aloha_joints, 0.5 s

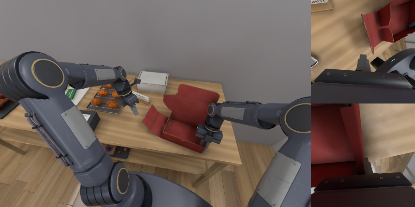R joints -16 46 -2 98 -11 65 27, 378 -89 885, -41 0 -91, -1 -100 0, 9. L joints 24 17 7 103 -3 65 -40, 393 288 979, -8 -35 -93, -42 -84 35, 0. Torso joints 517. Base. Camera 44 31 1528, 61 25 -75, 38 -93 0
[0.420, 0.294, 0.128, 1.797, -0.053, 1.134, -0.703, 0.00, -0.287, 0.803, -0.030, 1.718, -0.190, 1.137, 0.476, 0.08, 0.517, 0.000, 0.000, 0.000]

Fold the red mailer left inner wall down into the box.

[0.532, 0.411, 0.106, 1.870, 0.084, 0.935, -0.550, 0.00, -0.271, 0.825, -0.025, 1.706, -0.173, 1.152, 0.465, 0.06, 0.515, 0.000, 0.000, 0.000]
